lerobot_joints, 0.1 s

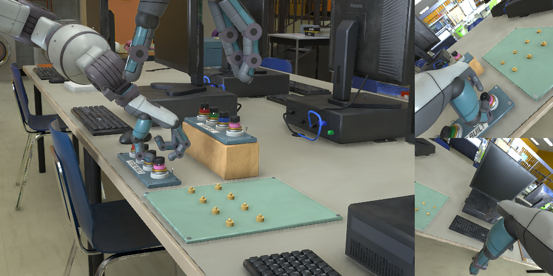R joints 83 90 -39 129 75 -72 41, 584 -420 343, 0 0 -100, 100 0 0, 119, tips 21 -14 152, 30 130 154, 6 130 155. L joints 93 63 -89 127 27 -66 77, 623 215 41, 4 0 -100, -100 3 -4, 16, tips 26 -32 134, 26 -83 135, 9 -55 93. Torso joints 405. Base. Camera 460 -1159 428, 19 95 -23, 98 -20 1
{"right_j1.pos": 82.7, "right_j2.pos": 90.0, "right_j3.pos": -39.1, "right_j4.pos": 128.8, "right_j5.pos": 75.0, "right_j6.pos": -72.2, "right_j7.pos": 41.2, "right_grip.pos": 100, "right_thumb_x.pos": 21.3, "right_thumb_y.pos": -13.6, "right_thumb_z.pos": 151.9, "right_index_x.pos": 29.9, "right_index_y.pos": 129.6, "right_index_z.pos": 153.6, "right_middle_x.pos": 5.7, "right_middle_y.pos": 130.2, "right_middle_z.pos": 154.5, "left_j1.pos": 92.8, "left_j2.pos": 63.0, "left_j3.pos": -89.4, "left_j4.pos": 127.5, "left_j5.pos": 27.0, "left_j6.pos": -66.1, "left_j7.pos": 76.9, "left_grip.pos": 14, "left_thumb_x.pos": 26.3, "left_thumb_y.pos": -32.0, "left_thumb_z.pos": 133.8, "left_index_x.pos": 25.7, "left_index_y.pos": -83.0, "left_index_z.pos": 134.8, "left_middle_x.pos": 8.8, "left_middle_y.pos": -54.5, "left_middle_z.pos": 92.8, "t1.pos": 404.9, "forward.pos": 0.0, "left.pos": 0.0, "turn_left.pos": 0.0}

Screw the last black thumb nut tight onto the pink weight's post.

{"right_j1.pos": 82.7, "right_j2.pos": 89.9, "right_j3.pos": -39.1, "right_j4.pos": 128.7, "right_j5.pos": 75.0, "right_j6.pos": -72.2, "right_j7.pos": 41.2, "right_grip.pos": 100, "right_thumb_x.pos": 21.2, "right_thumb_y.pos": -13.5, "right_thumb_z.pos": 151.9, "right_index_x.pos": 30.0, "right_index_y.pos": 129.5, "right_index_z.pos": 153.6, "right_middle_x.pos": 5.7, "right_middle_y.pos": 130.2, "right_middle_z.pos": 154.5, "left_j1.pos": 92.5, "left_j2.pos": 64.4, "left_j3.pos": -89.1, "left_j4.pos": 127.3, "left_j5.pos": 27.4, "left_j6.pos": -64.7, "left_j7.pos": 76.0, "left_grip.pos": 12, "left_thumb_x.pos": 23.0, "left_thumb_y.pos": -33.7, "left_thumb_z.pos": 132.9, "left_index_x.pos": 25.2, "left_index_y.pos": -82.3, "left_index_z.pos": 134.9, "left_middle_x.pos": 8.8, "left_middle_y.pos": -54.5, "left_middle_z.pos": 92.5, "t1.pos": 405.1, "forward.pos": 0.1, "left.pos": 0.2, "turn_left.pos": 0.0}
